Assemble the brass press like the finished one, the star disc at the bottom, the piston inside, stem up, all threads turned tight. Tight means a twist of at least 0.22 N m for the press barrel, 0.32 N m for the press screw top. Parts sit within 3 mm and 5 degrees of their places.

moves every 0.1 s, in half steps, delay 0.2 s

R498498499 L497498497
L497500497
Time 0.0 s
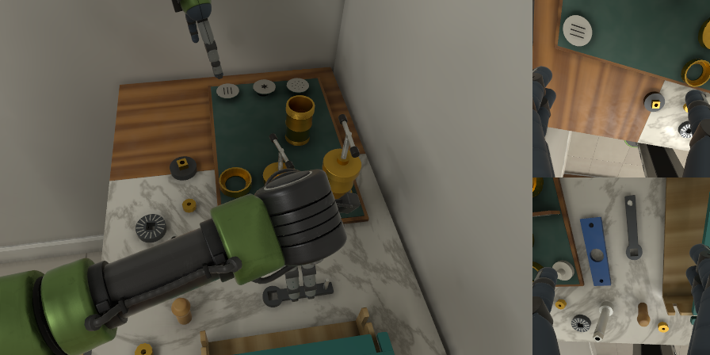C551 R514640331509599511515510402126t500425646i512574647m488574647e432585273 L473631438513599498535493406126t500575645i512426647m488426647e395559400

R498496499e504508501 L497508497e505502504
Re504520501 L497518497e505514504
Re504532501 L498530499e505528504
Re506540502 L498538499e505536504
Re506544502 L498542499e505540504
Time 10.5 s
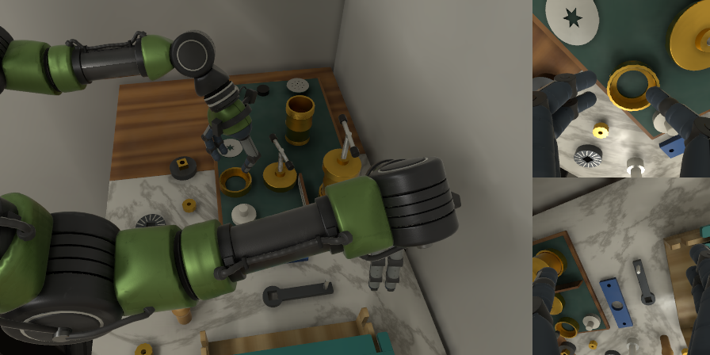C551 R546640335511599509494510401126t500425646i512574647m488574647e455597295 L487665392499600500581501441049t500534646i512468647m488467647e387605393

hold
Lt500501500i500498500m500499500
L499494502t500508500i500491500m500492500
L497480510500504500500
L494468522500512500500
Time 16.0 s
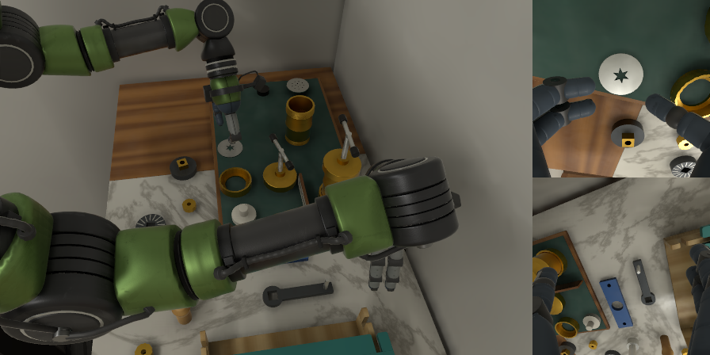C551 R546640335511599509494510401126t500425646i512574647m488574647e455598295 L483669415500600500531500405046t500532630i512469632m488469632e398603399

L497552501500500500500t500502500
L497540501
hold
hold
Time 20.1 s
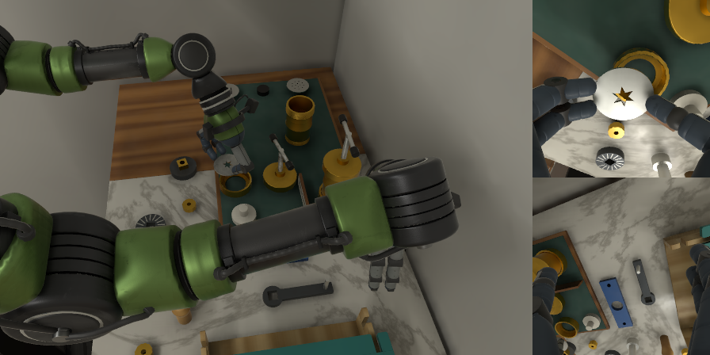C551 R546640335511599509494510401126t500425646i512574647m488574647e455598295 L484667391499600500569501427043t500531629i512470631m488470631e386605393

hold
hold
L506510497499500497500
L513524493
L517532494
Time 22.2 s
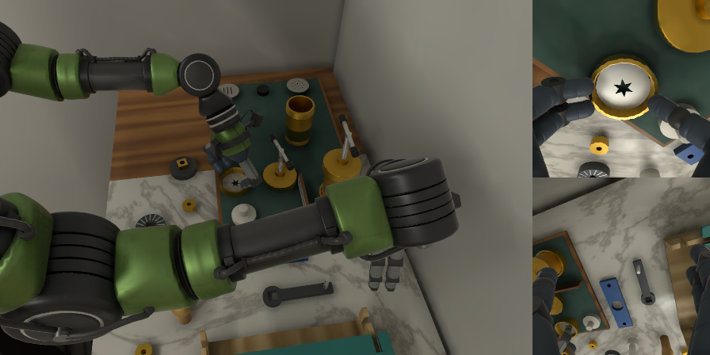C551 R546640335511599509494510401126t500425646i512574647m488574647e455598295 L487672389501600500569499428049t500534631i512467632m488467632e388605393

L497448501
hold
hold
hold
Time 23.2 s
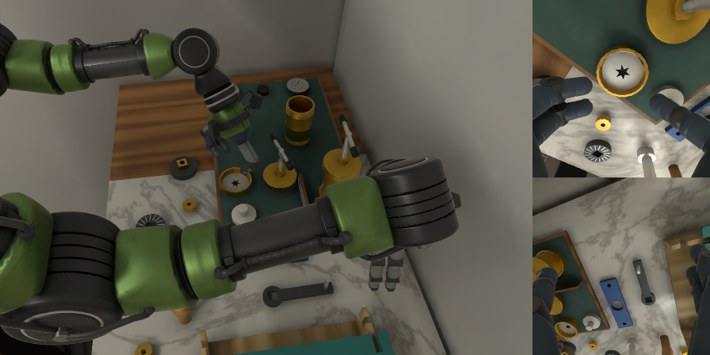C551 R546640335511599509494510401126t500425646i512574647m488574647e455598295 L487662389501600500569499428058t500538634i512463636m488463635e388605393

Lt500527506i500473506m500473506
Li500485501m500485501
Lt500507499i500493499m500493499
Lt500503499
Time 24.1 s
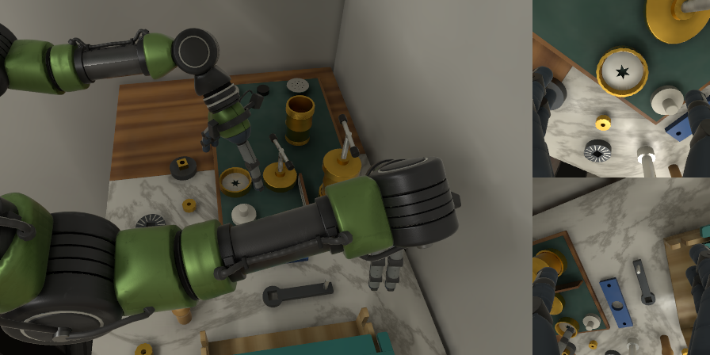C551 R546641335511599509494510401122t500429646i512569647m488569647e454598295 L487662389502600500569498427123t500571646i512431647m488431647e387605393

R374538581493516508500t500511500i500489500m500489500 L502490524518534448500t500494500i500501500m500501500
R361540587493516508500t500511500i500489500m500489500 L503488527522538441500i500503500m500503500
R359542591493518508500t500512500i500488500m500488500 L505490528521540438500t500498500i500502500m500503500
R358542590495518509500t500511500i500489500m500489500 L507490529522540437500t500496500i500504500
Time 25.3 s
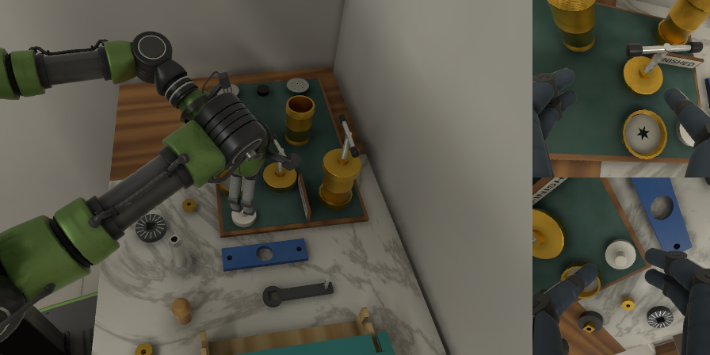C551 R494657368501600500472500404047t500468645i512531646m488531646e425605293 L495656406580560500508489401085t500551646i512448647m488449647e374605388

Rt500500501i500499501m500499501 L541462594512522463500
L536466582508514477500
L526474560505508487500
hold
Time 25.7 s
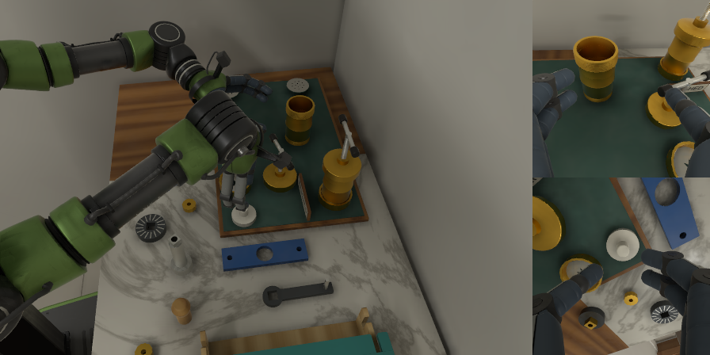C551 R493657369500600500471500404038t500473645i512528646m488528646e424605293 L502650421592538490490498400090t500554646i512447647m488447647e387605396

hold
L503496504
hold
hold
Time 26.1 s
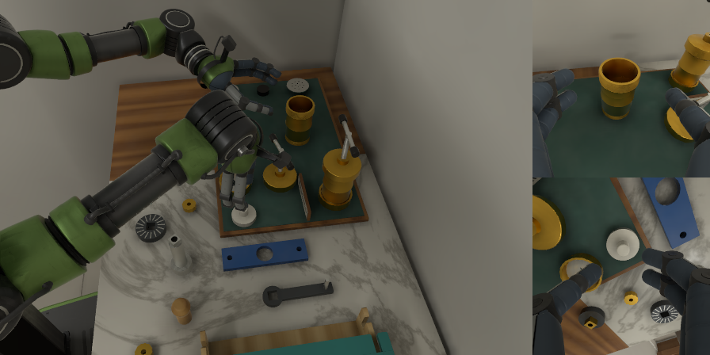C551 R493657369500600500471500404040t500471646i512528647m488528647e424605293 L505648427593534489488500401090t500554646i512447647m488447647e390604399

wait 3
L499498497
hold
hold
R498518499t500505500i500494500m500494500
R498536499
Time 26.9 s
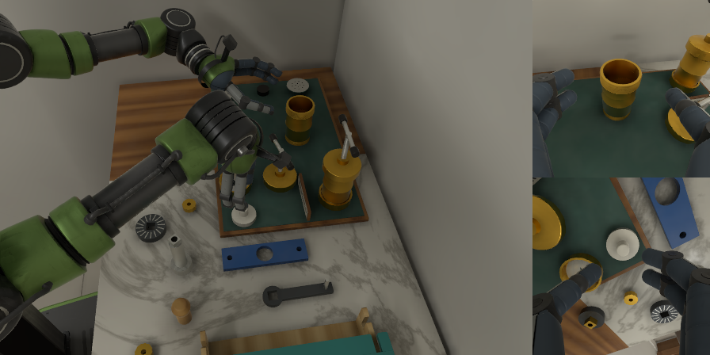C551 R493657369500600500471500404040t500471646i512528647m488528647e424605293 L505648427593535489488500401090t500554646i512447647m488447647e390604399

R498550499t500505500i500494500m500494500
R499550497t500505500i500494500m500494500
R499546497t500505500i500494500m500494500
R499542497t500505500i500494500m500494500
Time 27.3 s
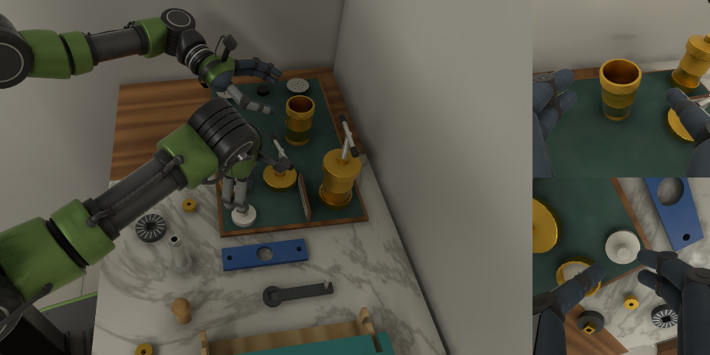C551 R493662369500600500471500404029t500476646i512522647m488522647e424605293 L505648427593535489488500401090t500554646i512447647m488447647e390604399

R499538497t500505500i500494500m500494500
R498532499t500505500i500494500m500494500
R498522499t500505500i500494499m500494499
R498512499t500505500i500493499m500493499
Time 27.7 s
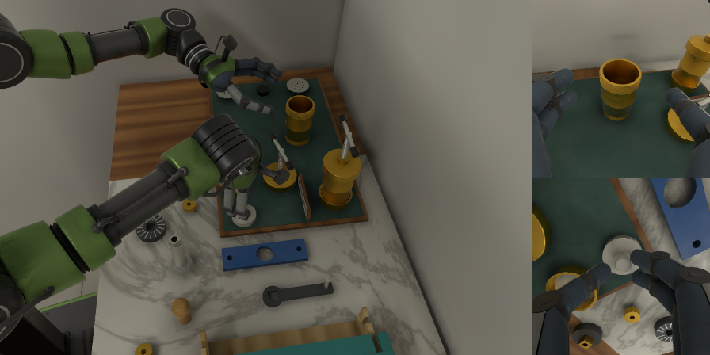C551 R493669369500600500471500404016t500482646i512516647m488516647e425605294 L505648427593535489488500401090t500554646i512447647m488447647e390604399

Rt500501500i500494500m500494500
Rt500503498i500498499m500497499
Rt500508496i500495497m500494497
Rt500514494i500492495m500491495
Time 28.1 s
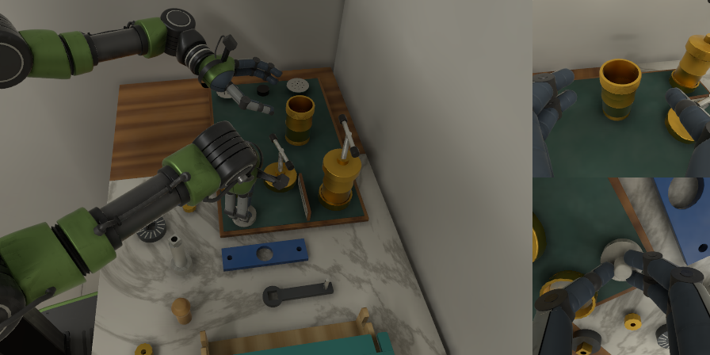C551 R493671369500600500471500404009t500485646i512511647m488511648e425605294 L505648427593535489488500401090t500554646i512447647m488447647e390604399

Ri500491496
hold
R496488507500498500500
R494468519500496500500t500511495
R487454548500488500500
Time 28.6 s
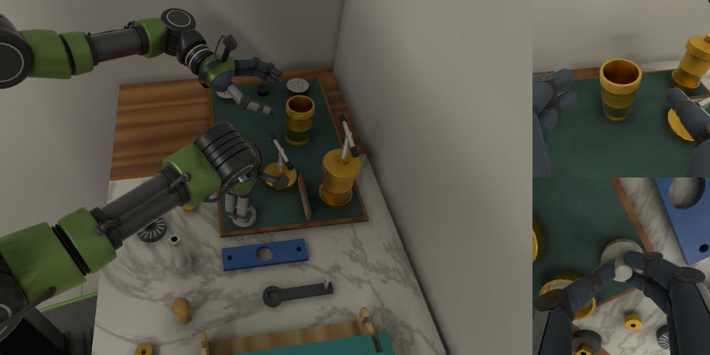C551 R493671369500600500471500404006t500487645i512511646m488511646e425605294 L505648427593535489488500401090t500554646i512447647m488447647e390604399

R478450580500480500500
R472458594500476500500
R472466594500476500500
R477476577500482500500
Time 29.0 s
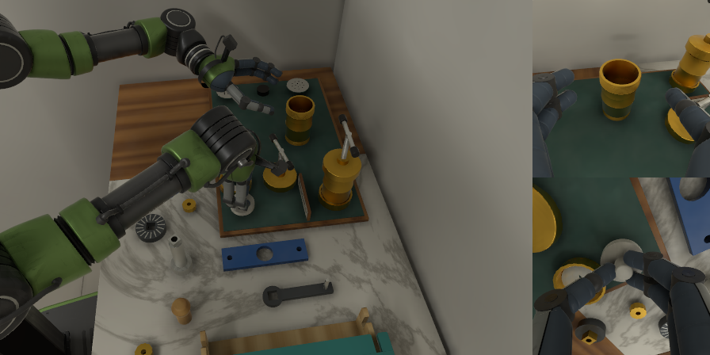C551 R491665376500600500477500403006t500487644i512511646m488511646e428604298 L505648427593535489488500401090t500554646i512447647m488447647e390604399

R484482553500486500500
R490488531
hold
hold
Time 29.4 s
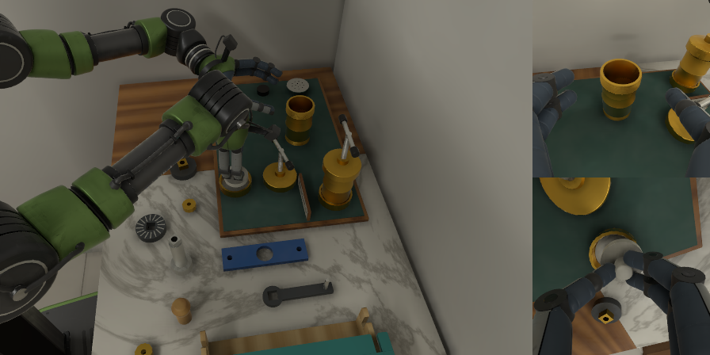C551 R488662388500600499487499401006t500487644i512511646m488511646e431603304 L505648427593535489488500401090t500554646i512447647m488447647e390604399

hold
hold
R498512499 L509512496t500497500i500504500m500504500
R498526499 L521528496t500496500i500505500
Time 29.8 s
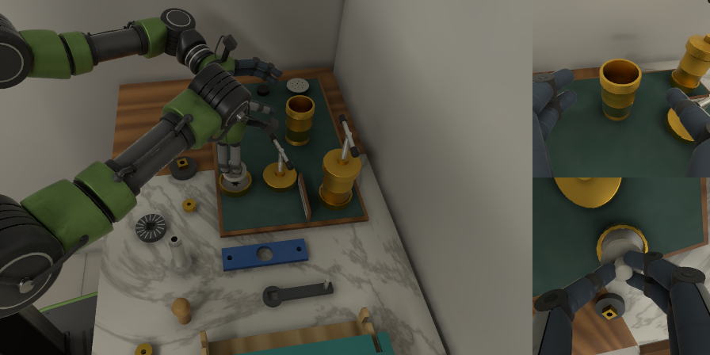C551 R487661389500600500488500401006t500487644i512511646m488511646e432603304 L505648427593535489488500401090t500554646i512447647m488447647e390604399

R498536499 L533544494501500498500i500505500m500504500
R499538497 L541554493t500496500i500505500m500505500
R501534498 L541558493t500496500i500505500
R499530497 L539554492t500496500i500505500m500505500
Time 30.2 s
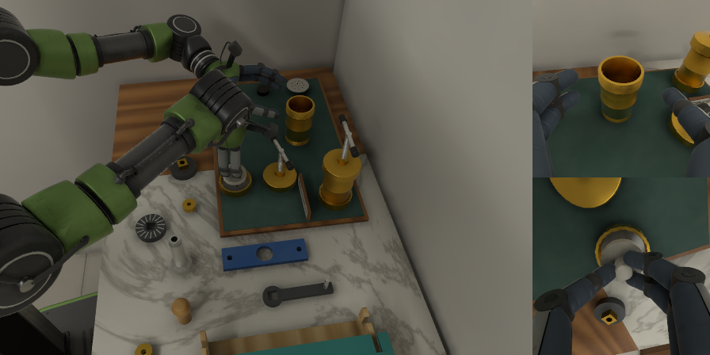C551 R488666389500600499488499401006t500487644i512511646m488511646e432603305 L510654426593534489488500401080t500549646i512453647m488453647e394604402

L534550492t500496500i500505500m500505500
L532546493t500496500i500505500m500505500
L529544493t500496500i500505500m500505500
L529542493t500496500i500505500m500505500
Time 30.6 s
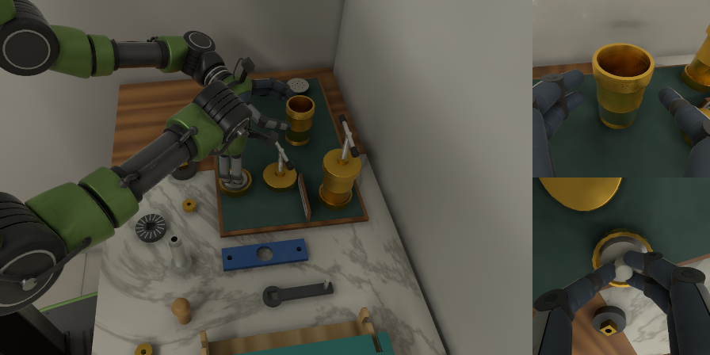C551 R488669389500600500488500401006t500487644i512511646m488511646e432603305 L515661425594534489488500401071t500545646i512458647m488457647e402602406

L525536496t500495500i500505500m500505500
L521530496i500505500m500505500
L514520496t500495500i500505500m500505500
R498500499 Lt500495500i500505500m500505500
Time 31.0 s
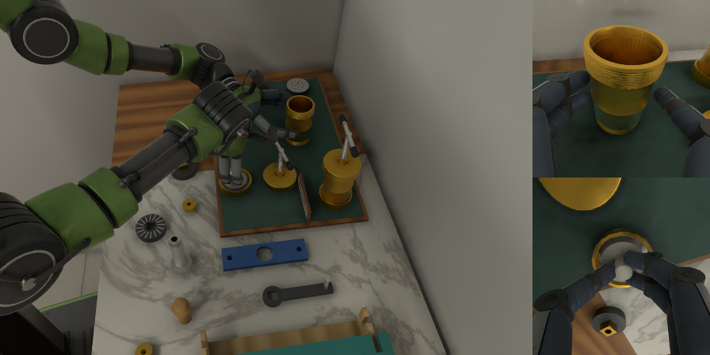C551 R488669389500600500488500401006t500487644i512511646m488511646e432603305 L520668425594534489488500401059t500540646i512464647m488464647e410599410

Lt500495500i500505500m500505500
Lt500500499i500501500m500500499
Lt500495499i500503499m500504499
Lt500489498i500507499m500507499
Rt500508497i500493497m500493497 L498498499t500485497i500510498m500511498
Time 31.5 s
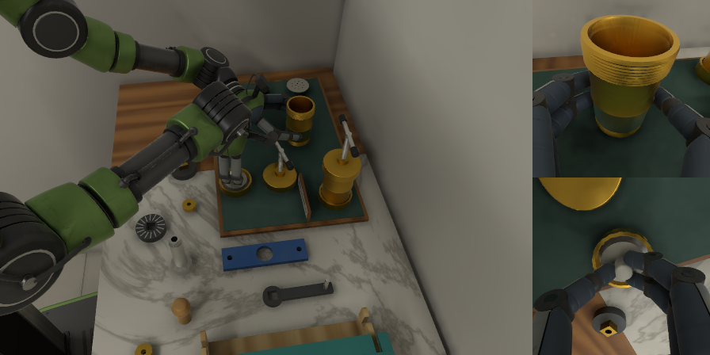C551 R488669390500600500488500401006t500487644i512511646m488511646e432603305 L521669425593534489488500401055t500538646i512466647m488465647e412598411

R499500497t500503499i500498499m500497499
R499502497t500499500i500501500m500501500 Li500511498m500512498
R499500497t500498500i500502500m500502500
Rt500497500i500503500m500503500
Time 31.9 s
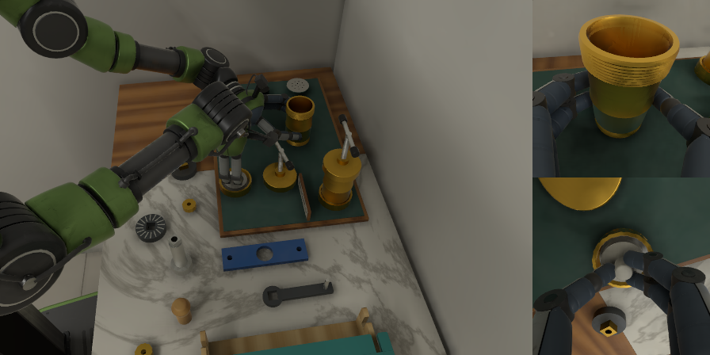C551 R488670389500600500488500401008t500486645i512511646m488511646e432603305 L521669425593534489488500401052t500535645i512467646m488466646e412598411

R498498499t500496500i500505500m500505500
R498492499t500487500i500515500m500515500
R503470499501498498500t500480500i500521500m500521500
R507446499501494494500t500474500i500526500m500526500
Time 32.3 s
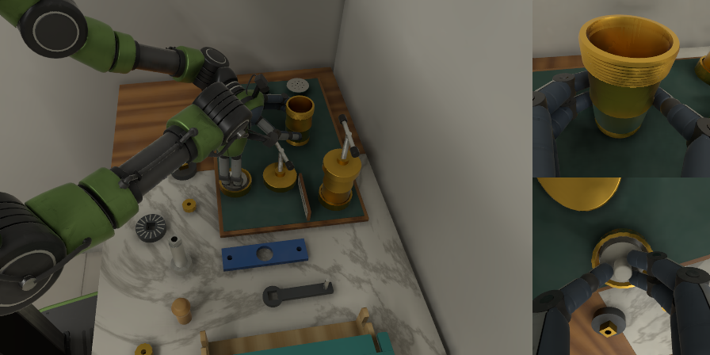C551 R488669389500600500488500401027t500477645i512521646m488521646e432603305 L521669425593534489488500401052t500535645i512467646m488466646e412598411

R514430499504484481500t500473500i500527500m500527500
R521424500504474468500t500472500i500528500m500528500
R528422500505464455500t500477500i500524500m500525500
R536420502505458446500t500485500i500517500 L497494498
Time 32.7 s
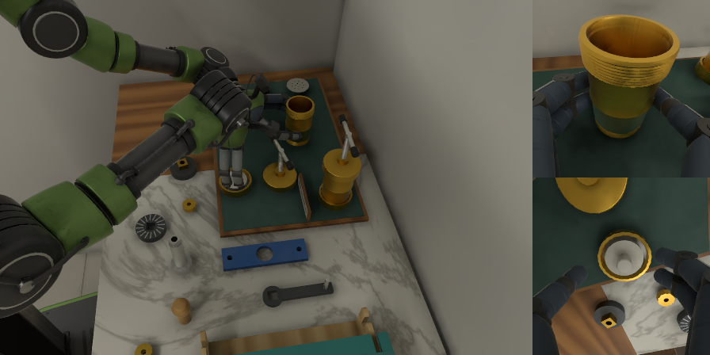C551 R490661390507600501494502400084t500448646i512549647m488549647e431603303 L521669425593534489488500401052t500535645i512467646m488466646e412598411

R538418501506454444500 L484480496
R543416501507454442500t500497500 L467464493
R544416499507454442500 L434456486
R542416498506454441500 L406456475
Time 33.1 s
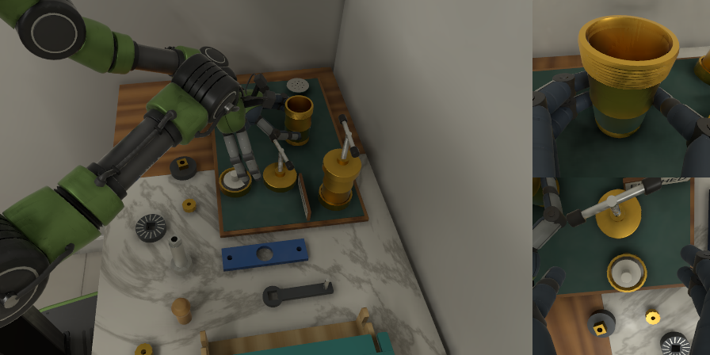C551 R496649390533594509518503402115t500433645i512566647m488565647e428604300 L519668425593534489488500401052t500535645i512467646m488466646e409599410

R539420499506456444500 L386460454
R535428499506460448500 L382464432
R531440499506466457500 L393466408
R526454499505474466500 L407468392
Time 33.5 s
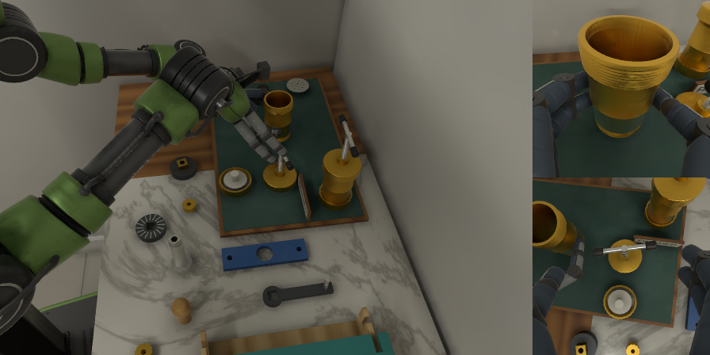C551 R503637391555580523541498409116t500433645i512566647m488565647e425605296 L504662419593535489488500401052t500535645i512467646m488466646e391604398

R517470498503482479500 L429470382
L446472380
L466478394
L479484415
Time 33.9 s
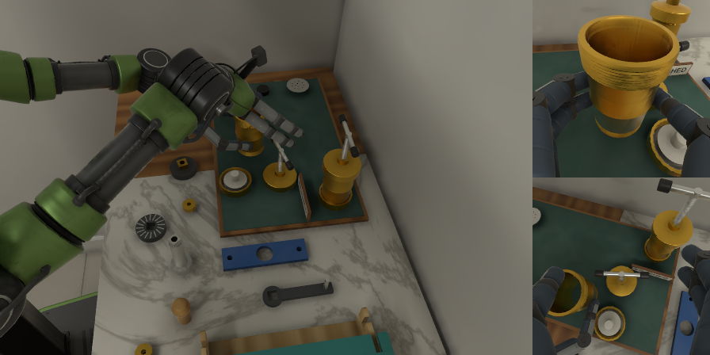C551 R507631391563571531551493414116t500433645i512566647m488565647e424605294 L492657400593534489488500401052t500535645i512467646m488466646e373605387

L489488441
L494492462
hold
L497496489
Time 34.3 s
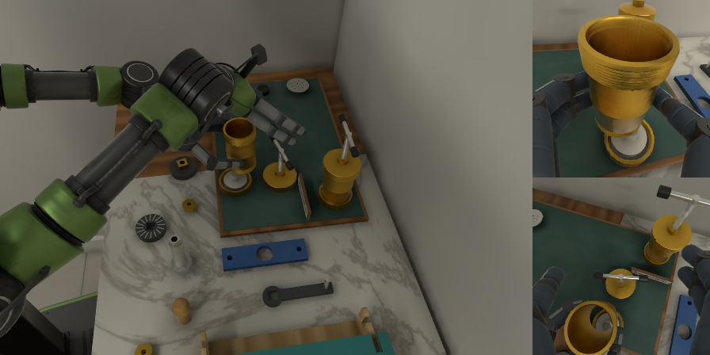C551 R507630391563571532551493414116t500433645i512566647m488565647e424605294 L490656392593534489488500401052t500535645i512467646m488466646e366603386

hold
hold
hold
L490514494
L483528490501500503500
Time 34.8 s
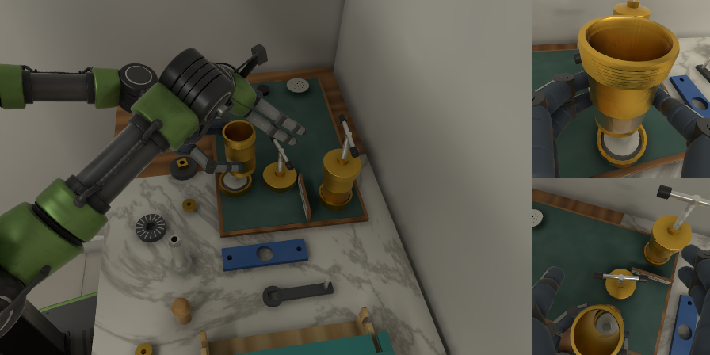C551 R507630391563571532551493414116t500433645i512566647m488565647e424605294 L490656390593534489488500401052t500535645i512467646m488466646e365603386

L479538488
L480536491
L486530492501500503500
L491526495
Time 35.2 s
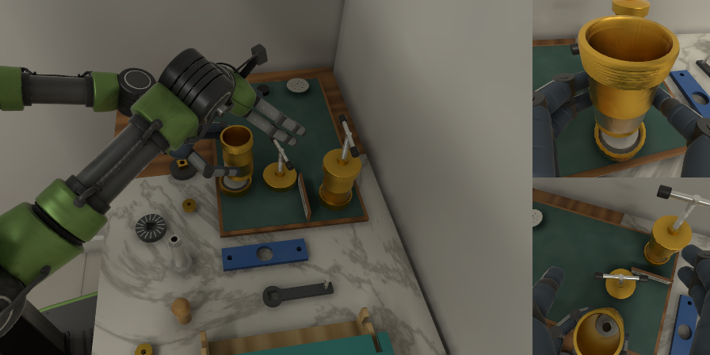C551 R507631391563571532551493414116t500433645i512566647m488565647e424605294 L488660389593535489488500401052t500535645i512467646m488466646e365603386

L495524497
L497522498
L498516499
hold
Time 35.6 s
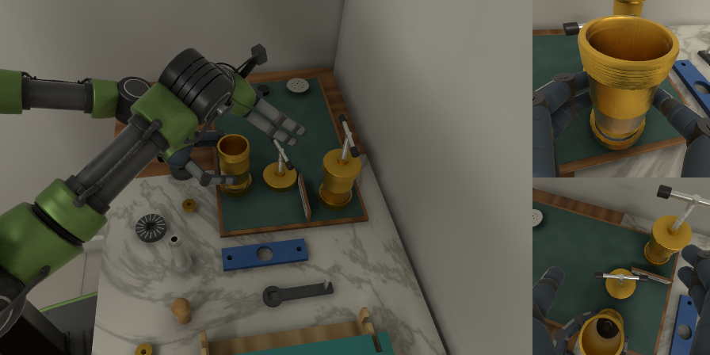C551 R507631391563571531551493414116t500433645i512566647m488565647e424605294 L487664389593536489488500401052t500535645i512467646m488466646e366603386

hold
hold
hold
R497528498
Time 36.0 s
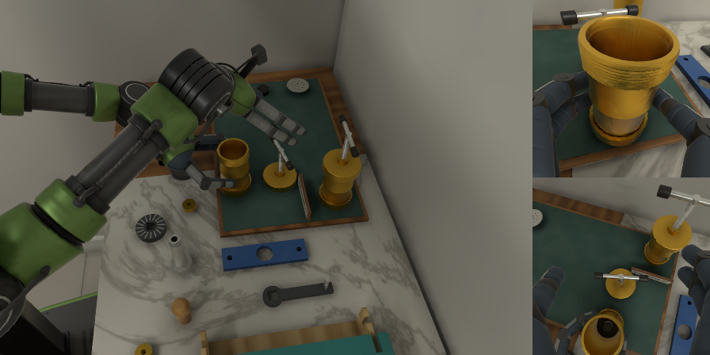C551 R507631391563571531551493414116t500433645i512566647m488565647e424605294 L487666389593536489488501401052t500535645i512467646m488466646e366604386

R497556498498502499500
R495574497
R497568498
R497548498
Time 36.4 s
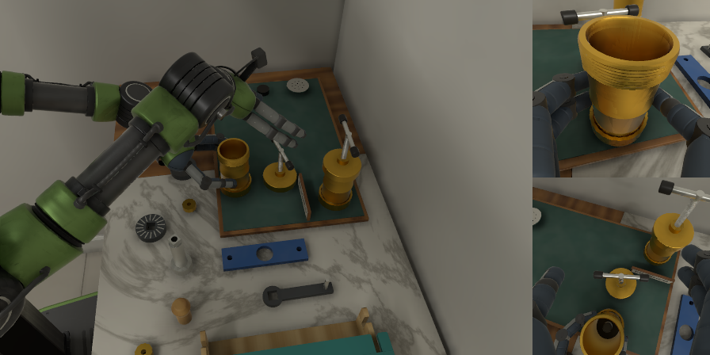C551 R507635391564571531550492414116t500433645i512566647m488565647e424605294 L487666389593536489488500401052t500535645i512467646m488466646e366604386

R497526498501500498500
hold
hold
hold
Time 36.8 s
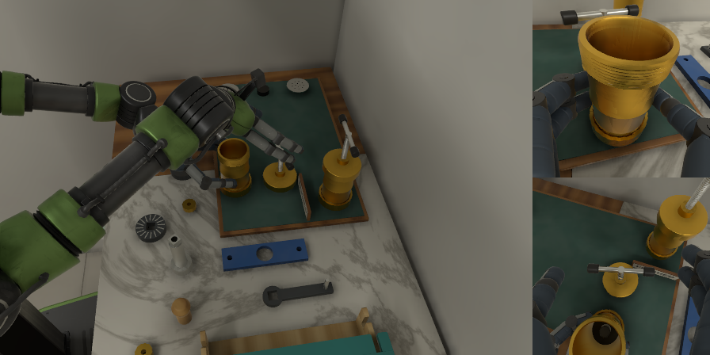C551 R506642391564570530550492414116t500433645i512566647m488565647e423605293 L487666389593536489488500401052t500535645i512467646m488466646e366604386

hold
R507520504500506500500
R514542508499510502500
R519554511501512503500
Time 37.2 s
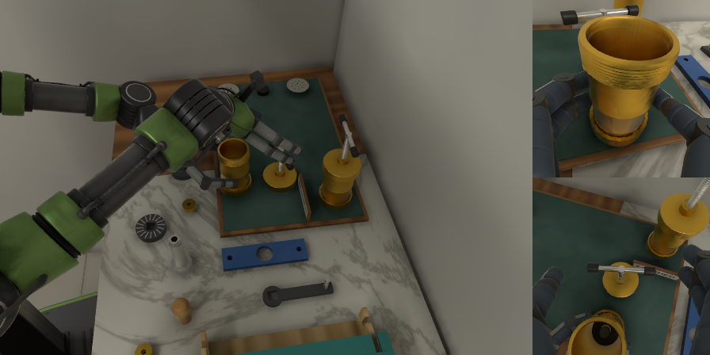C551 R507643391565570530550492414116t500433645i512566647m488565647e423605293 L487666389593536489488500401052t500535645i512467646m488466646e366604386

R519554511
R516546509500506500500
R513540505
R510526503
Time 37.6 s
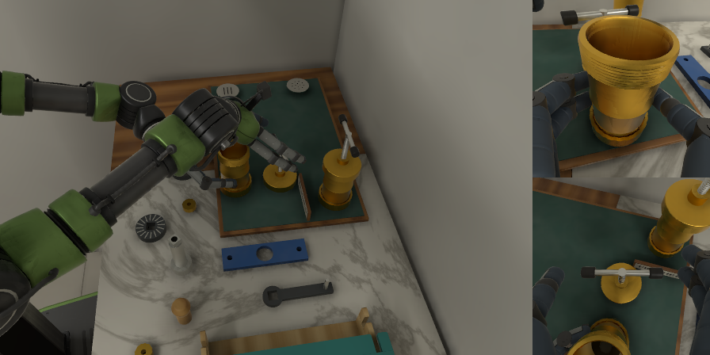C551 R510652393565571527545492411116t500433645i512566647m488565647e426604296 L487666389593536489488500401052t500535645i512467646m488466646e366604386

hold
hold
R498502499
hold
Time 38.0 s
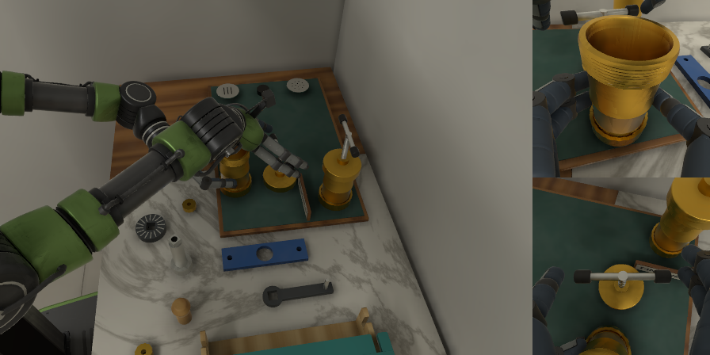C551 R511655394566571526544492411116t500433645i512566647m488565647e427604298 L487666389593536489488500401052t500535645i512467646m488466646e366604386

hold
Rt500504500i500497500m500497500
Rt500512500i500489500m500489500
Rt500512500i500489500
Rt500511500i500489500m500489500
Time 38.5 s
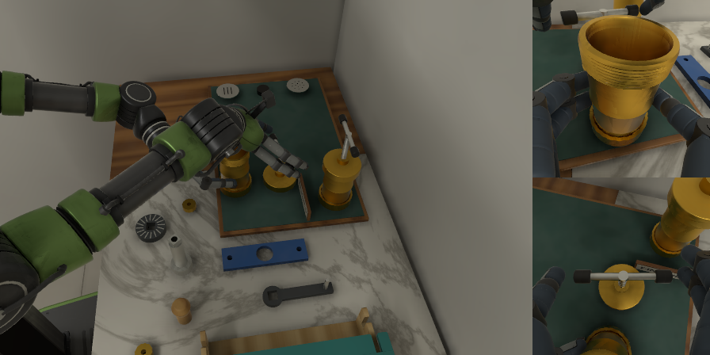C551 R511655394566571526544492411107t500437646i512562647m488561647e427604298 L487666389593536489488500401052t500535645i512467646m488466646e366604386

Ri500495500m500496500
Ri500499500
Rt500512501i500494501m500491501
Rt500521500i500487501m500483501
R499492497t500521500i500486501m500482501
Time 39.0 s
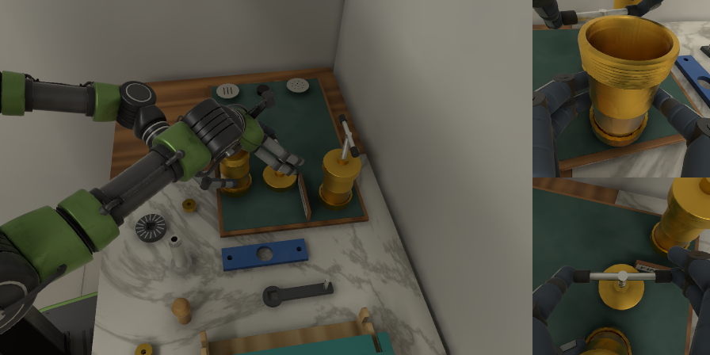C551 R511655394566571526544492411091t500446646i512553647m488555647e427604298 L487666389593536489488500401052t500535645i512467646m488466646e366604386

R497470496t500523498i500486499m500476499
R495440497500504500500t500522497i500489498m500472498
R489402496501510498500m500473499
R482374495501516498500t500513499i500501500m500476500
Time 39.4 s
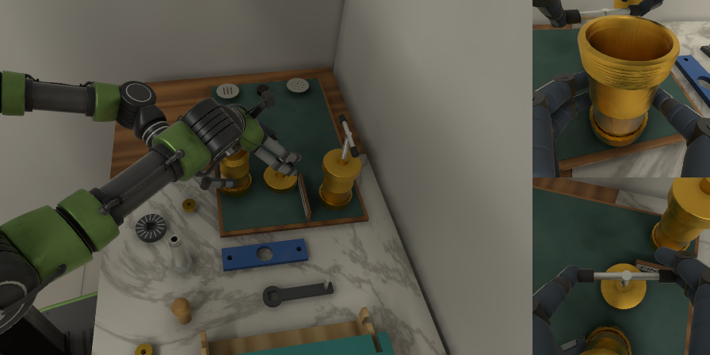C551 R511654393566571526545492411079t500452646i512537647m488559646e426604297 L487666389593536489488500401052t500535645i512467646m488466646e366604386

R474352492501522498500t500508500i500507501m500479501
R468344491500530500500t500505500i500509501m500482501
R457350487500542500500t500504500i500509500m500484501
R449368485500554500500t500504500i500507500m500486501
